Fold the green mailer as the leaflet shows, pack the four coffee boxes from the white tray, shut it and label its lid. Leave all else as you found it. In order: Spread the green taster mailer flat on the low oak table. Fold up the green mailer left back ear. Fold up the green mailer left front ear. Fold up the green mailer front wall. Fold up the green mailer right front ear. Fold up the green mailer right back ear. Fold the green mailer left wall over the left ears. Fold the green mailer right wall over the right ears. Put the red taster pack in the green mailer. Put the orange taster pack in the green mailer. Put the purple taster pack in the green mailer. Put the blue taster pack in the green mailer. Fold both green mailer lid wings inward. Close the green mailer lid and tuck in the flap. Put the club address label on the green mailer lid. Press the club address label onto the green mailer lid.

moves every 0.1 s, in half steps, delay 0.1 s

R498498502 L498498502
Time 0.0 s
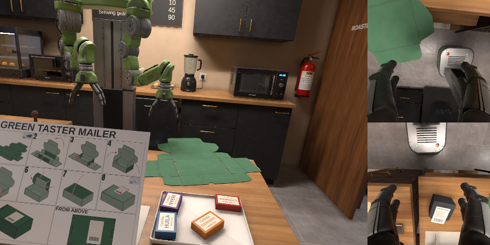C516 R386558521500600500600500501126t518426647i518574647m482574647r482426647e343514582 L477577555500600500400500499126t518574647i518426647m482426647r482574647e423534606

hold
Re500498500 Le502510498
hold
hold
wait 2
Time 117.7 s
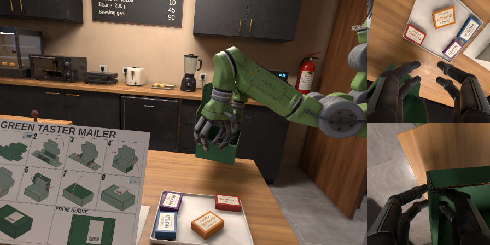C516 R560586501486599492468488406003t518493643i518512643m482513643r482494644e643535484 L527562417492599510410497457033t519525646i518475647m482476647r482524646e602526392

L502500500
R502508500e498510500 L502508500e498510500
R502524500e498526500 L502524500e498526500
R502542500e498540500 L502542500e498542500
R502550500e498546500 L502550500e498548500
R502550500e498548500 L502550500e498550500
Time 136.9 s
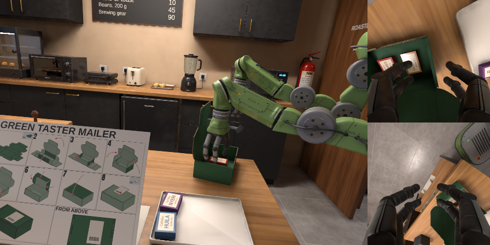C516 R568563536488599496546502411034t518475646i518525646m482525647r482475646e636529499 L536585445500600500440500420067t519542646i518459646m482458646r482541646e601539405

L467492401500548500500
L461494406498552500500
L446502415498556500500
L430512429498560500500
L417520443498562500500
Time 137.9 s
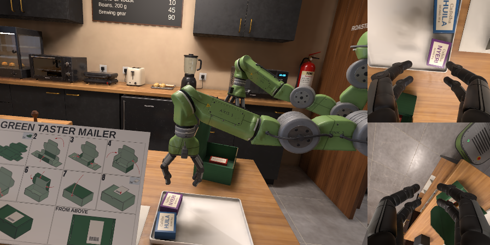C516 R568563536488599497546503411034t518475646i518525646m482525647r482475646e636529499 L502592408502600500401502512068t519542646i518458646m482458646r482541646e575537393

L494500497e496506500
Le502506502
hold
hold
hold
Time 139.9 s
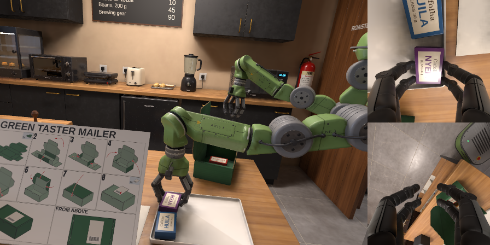C516 R568563536488599497546503411034t518475646i518525646m482525647r482475646e636530499 L499606408500600500402500518052t519534647i518466647m482466647r482534647e575542393

Lt500487497i500521495m500520495r500480495
hold
Li500518496
hold
Lt500487497m500517496
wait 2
L504456500
L506412501500498500500
L521394510500486500500
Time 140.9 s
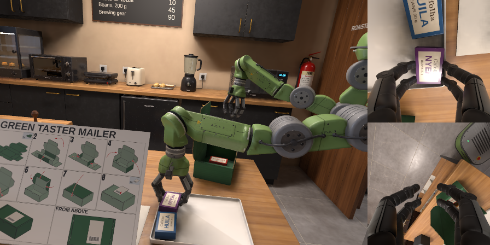C516 R568563536488599497546503411034t518475646i518525646m482525647r482475646e636530499 L499604408500600500402500518049t519533646i518468646m482468646r482533646e576542393

L544410519500472498500
L570440534500454498500
L588468544500440498500
L596484550500432498500
L596486552500430498500
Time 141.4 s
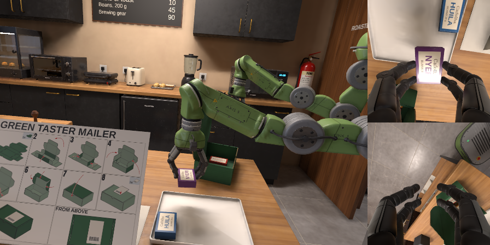C516 R568563536488599496546502411034t518475646i518525646m482525647r482475646e636529499 L512585414499600500401499487049t519533646i518468646m482468646r482533646e586540395

L585488559502432498500
L568490569502432496500
L551492581502434496500
L539494592500438498500e510480539
L531496601500452498500e499484546
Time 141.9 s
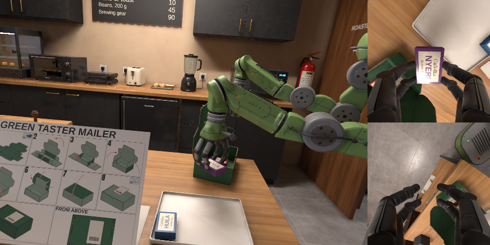C516 R568563536488599497546503411034t518475646i518525646m482525647r482475646e636529499 L531583431499600500426499433049t519533646i518468646m482468646r482533646e600539400

L528496606502466498500
L528498606502476500500
L530498605502478500500
L530496605502478500500
L528496606502478502500
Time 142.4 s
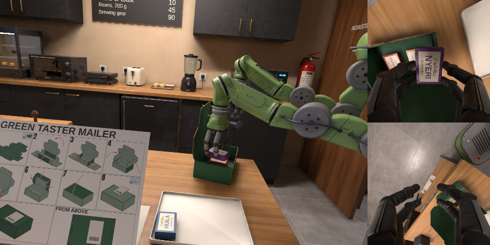C516 R568563536488599497546503411034t518475646i518525646m482525647r482475646e636530499 L539583458500600499451500413049t519533646i518468646m482468646r482533646e600534413

L528498606502478502500
L527504600502480500500
L521534576502484500500
L513568547502490502500
L506586519
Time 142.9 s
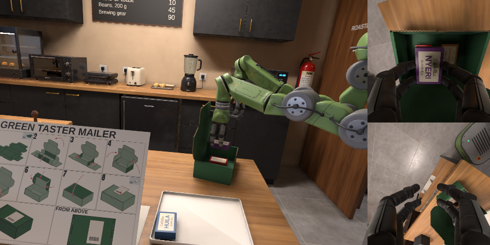C516 R568563536488599496546503411034t518475646i518525646m482525647r482475646e636530499 L545588486501600499469499405049t519533646i518468646m482468646r482533646e598529430

L500580504
L500550496
hold
hold
hold
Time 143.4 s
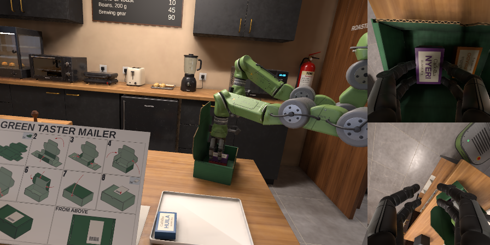C516 R568563536488599496546503411034t518475646i518525646m482525647r482475646e636530499 L546601487500600500470500405049t519533646i518468646m482468646r482533646e598534431

hold
hold
L501498494
L501498492
hold
hold
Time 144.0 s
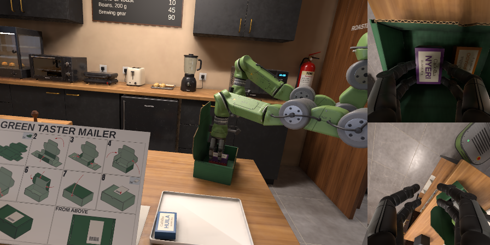C516 R568563536488599496546502411034t518475646i518525646m482525647r482475646e636530499 L546601487500600500470500405049t519533646i518468646m482468646r482533646e599534430

hold
Lt500493499i500510498m500510498r500489498
Lt500499500i500501500m500501500r500499500
Lt500501500i500499500m500499500r500501500
Lt500502500i500499500m500499500r500501500
Lt500502500i500499500m500499500r500502500
Lt500502500i500498500m500498500r500502500
Lt500503500i500496500m500496500r500504500
Li500497500m500497500r500503500
Li500497500m500497500
hold
L502478498
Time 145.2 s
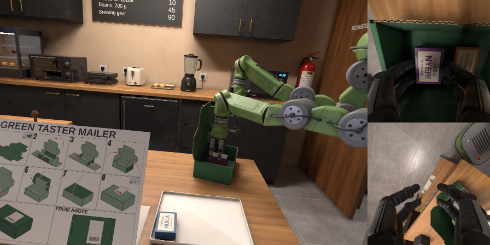C516 R568563536488599496546502411034t518475646i518525646m482525647r482475646e636530499 L546601487500600500470500405060t519538646i518462646m482462646r482538646e599534430

L502434496
L496410478500498500500t500505500i500495500m500495500r500505500
L489426441t500511500i500489500m500489500r500510500e498486468
L482458407500496498500t500515500i500485500m500485500r500515500
L475484388500494498500i500488500m500488500
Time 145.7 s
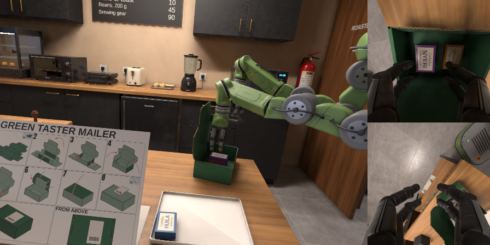C516 R568563536488599496546502411034t518475646i518525646m482525647r482475646e636529499 L544587482499600500471500404069t519543646i518458646m482458646r482542647e599530426

L473496382498492498500
L475500382498492498500r500503500
L475500386498494500500
L475500384498494500500
L473498384498492498500
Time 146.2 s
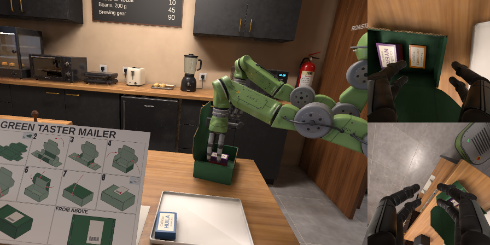C516 R568563536488599496546502411034t518475646i518525646m482525647r482475646e636529499 L537585451499600501477501403092t519554646i518446646m482446646r482554647e602535407

L469494385498490498500
L463492387498488500500
Re496498500 L456496392498488500500e478506462
L450504397498490500500
L442510400498490500500
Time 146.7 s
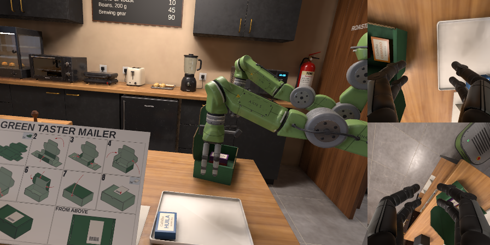C516 R568563536488599496546502411034t518475646i518525646m482525647r482475646e636529499 L527584422500600500486500401092t519554646i518446646m482446646r482554647e598537395

L437514404500490500500
L435518407500490500500
L435518407498490502500
L437518406498490502500
L435518407498490502500
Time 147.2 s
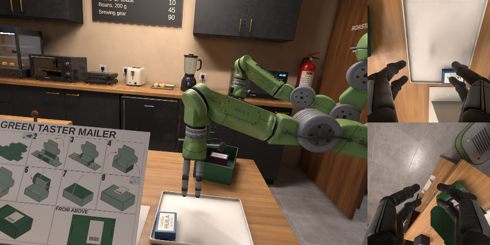C516 R568563536488599497546503411034t518475646i518525646m482525647r482475646e636529499 L512588400501600500494500400092t519554646i518446646m482446646r482554647e587535388

L435518409500488504500
L447514425
L473506459498496504500
hold
hold
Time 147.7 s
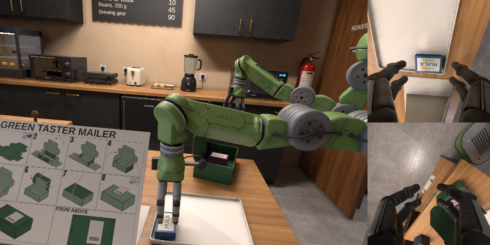C516 R567563535488599497546503411034t518475646i518525646m482525647r482475646e636529499 L498592379501600500502500400092t519554646i518446646m482446646r482554647e575531380

hold
hold
hold
L502500502
L502500504
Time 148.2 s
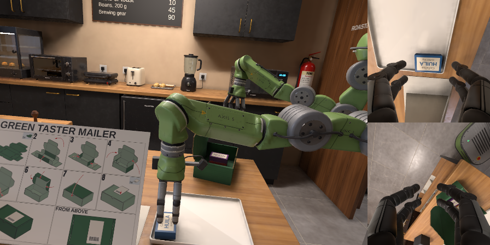C516 R568563536488599497546503411034t518475646i518525646m482525647r482475646e636529499 L498592380500600500502500400092t519554646i518446646m482446646r482554647e576532380

hold
hold
hold
L502514500500502500500
L500530502
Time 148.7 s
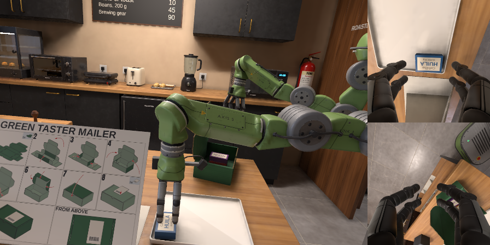C516 R568563536488599497546503411034t518475646i518525646m482525647r482475646e636529499 L498592380500600500502500400092t519554646i518446646m482446646r482554647e576532380

L500538502500504500500
L500538502500506500500
L502544502
L502546502t499495500i500503500m500503500r500497500
L502530500t499490500i500509500m500509500r500492500
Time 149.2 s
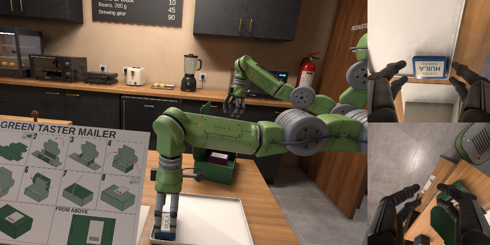C516 R568563536488599497546503411034t518475646i518525646m482525647r482475646e636529499 L497602381501600500498500400092t519554646i518446646m482446646r482554647e574535380

Lt500487500i500512500m500512500r500488500
Lt500501500i500502500m500501500r500498500
Lt500499500i500506500m500505500r500493500
Lt500493500i500514500m500513500r500487500
L504498500t500487499i500521498m500521498r500479498
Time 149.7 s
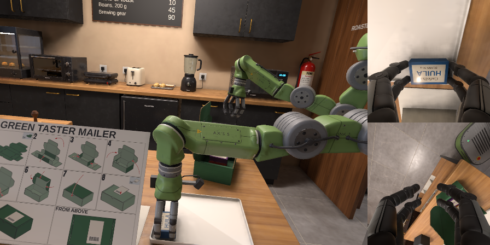C516 R568563536488599497546503411034t518475646i518525646m482525647r482475646e636529499 L497607381500600500498500400078t518547647i518453646m482454647r482548646e574537380

L504498500
Lm500517498
Li500518499
Lr500481499
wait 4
L504496500
hold
hold
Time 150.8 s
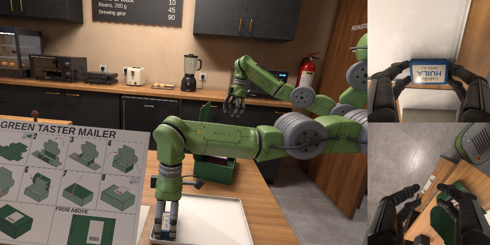C516 R568563536488599497546503411034t518475646i518525646m482525647r482475646e636529499 L497606381500600500498500400074t518545646i518455647m482456647r482546647e575537380

hold
L504452500
L506408503500498500500
L521394524500490502500
L540416550500478500500
L557448574500468498500
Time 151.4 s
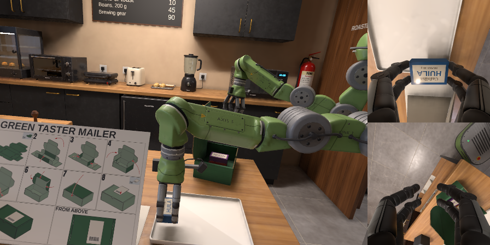C516 R567563535488599497546503411034t518475646i518525646m482525647r482475646e636529499 L499592382499600500501500400074t518545646i518455647m482456647r482546647e577533381

L566474587502464498500
L573490594502460498500
L573490594502458498500
L573490596502458498500e546506537
L571492595502458498500e542510536
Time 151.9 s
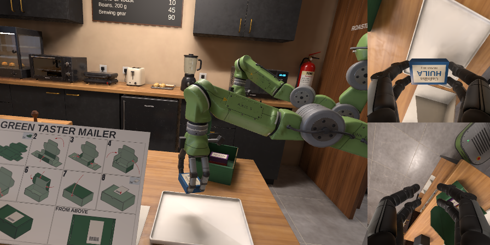C516 R568563536488599496546502411034t518475646i518525646m482525647r482475646e636529499 L517584406499600500537500407074t518545646i518455647m482456647r482546647e594533392

L567492597502454496500e536502534
L564492600502450498500e528496537
L554494605500444498500e521494540
L546496607502438498500e509496545
L541496610502446498500e501494548
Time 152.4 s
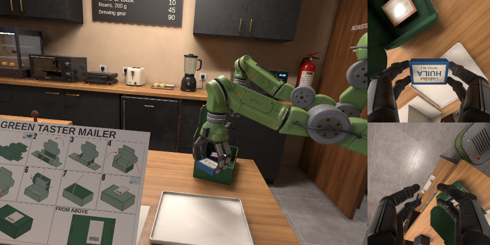C516 R568563536488599497546503411034t518475646i518525646m482525647r482475646e636529499 L532583432499600499574500433074t518545646i518455647m482456647r482546647e602533402

L539498610502456500500e498494551
L537496611502462500500e496492555
Re496498502 L534502605502466500500e494500555
L527532581502474500500
L520566554502482500500
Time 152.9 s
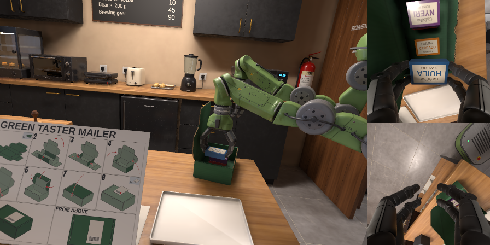C516 R568563536488599497546503411034t518475646i518525646m482525647r482475646e636529499 L541583461500600500593500464074t518545646i518455647m482456647r482546647e601533415

L511586527
L503582506502498502500
L502552496
L502520496
hold
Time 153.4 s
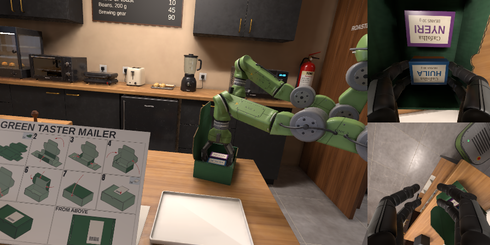C516 R568563536488599496546503411034t518475646i518525646m482525647r482475646e636529499 L543600466500600500595500470074t518545646i518455647m482456647r482546647e602539416

hold
hold
hold
L500498496
L499498494
hold
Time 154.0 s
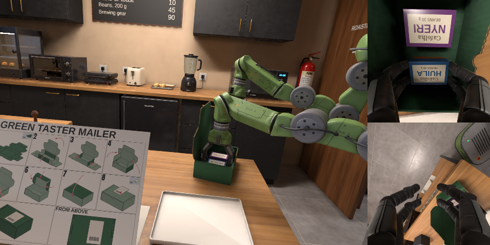C516 R568563536488599496546502411034t518475646i518525646m482525647r482475646e636529499 L542601466500600500595500470074t518545646i518455647m482456647r482546647e602540416

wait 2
Lt500495500i500509500m500509500r500490500
Lt499500500i500500501m500500501r500500501
Lt500501500i500499500m500499500r500501500
Lt500502500i500499500m500499500r500501500
Lt500502500i500499500m500499500r500502500
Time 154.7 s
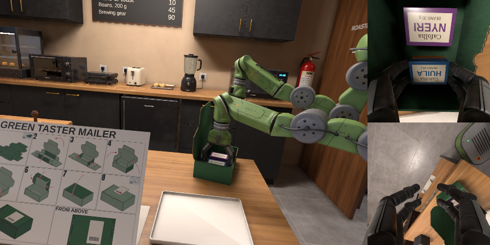C516 R568563536488599496546502411034t518475646i518525646m482525647r482475646e636529499 L542601466500600500595500470078t518547646i518453647m482454647r482548647e602540416

Lt500502500i500498500m500498500r500502500
Lt500504500i500495500m500494500r500505500
Li500496500r500503500
Lm500496500r500501500
hold
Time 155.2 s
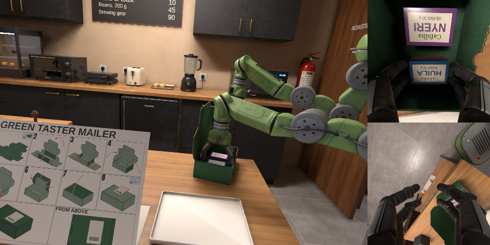C516 R568563536488599496546502411034t518475646i518525646m482525647r482475646e636529499 L542601466500600500595500470087t518552647i518449647m482449647r482552647e602540416

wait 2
R502494498 L502494498
R502480498e496484500 L502482498e496492502
R502468498e496472500 L502468498e496482502
R502466498e496470500 L502466498e496476502
R502472496e496476500 L502474498e496476502
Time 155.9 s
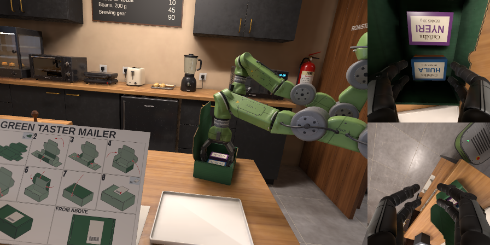C516 R568558536488599496546503411034t518475646i518525646m482525647r482475646e636524499 L542596466500600500595500470087t518552647i518449647m482448647r482552647e602537416

R502476498e496478500 L502478498e496476502
R502476498e498478500 L502476498e496476502
R502476498e498478500 L502476498e498476500
R502476498e498478500 L502476498e498476502
R502474498e496478500 L502476498e496476502
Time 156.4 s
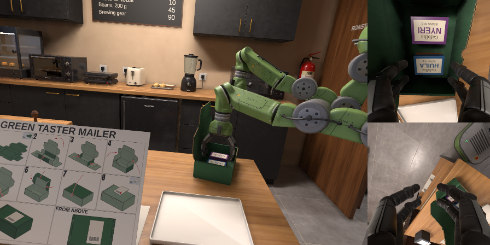C516 R568553536488599496546503411034t518475646i518525646m482525647r482475646e636520499 L542591466500600500595500470087t518552647i518449647m482448647r482552647e602532416

R502476498e496478500 L502476498e496478502
R502478498e498480500 L502478498e496478502
R502484498e498484500 L502484498e498482500
Re498492500 L502494498e498488500
Le496496502
